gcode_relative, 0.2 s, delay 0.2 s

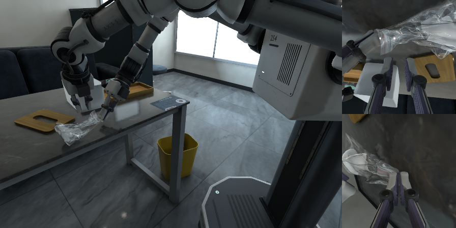R 706 -46 781, 42 55 -72, -46 -55 -69, 1. L 747 1 843, 20 -40 -89, 79 60 -10, 19. Camera 479 547 1096, -3 -89 -45, -100 2 4

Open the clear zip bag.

T1 G91 G1 X0.1 Y-0.8 Z-0.5 A2.5 B-2.3 C-0.4 S0.0
T2 G91 G1 X1.2 Y-1.1 Z-0.7 A1.7 B-2.5 C-7.7 S10.4
